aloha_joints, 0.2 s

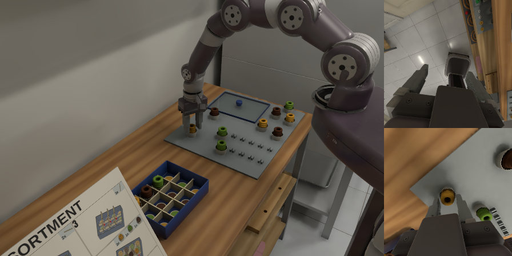R joints 63 59 27 64 0 29 21, 274 -601 51, 0 -1 -100, -99 -11 0, 41. L joints 7 24 10 110 0 35 -7, 426 231 267, 0 0 -100, 0 -100 0, 94. Torso joints 811. Base. Camera 682 311 727, -34 -76 -56, -91 40 0
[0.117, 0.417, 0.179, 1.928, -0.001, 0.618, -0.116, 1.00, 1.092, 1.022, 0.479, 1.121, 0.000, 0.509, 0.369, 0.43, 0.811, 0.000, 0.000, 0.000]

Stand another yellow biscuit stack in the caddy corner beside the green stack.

[0.117, 0.417, 0.179, 1.928, -0.001, 0.618, -0.116, 1.00, 1.093, 1.023, 0.476, 1.119, -0.001, 0.515, 0.370, 0.26, 0.811, 0.000, 0.000, 0.000]
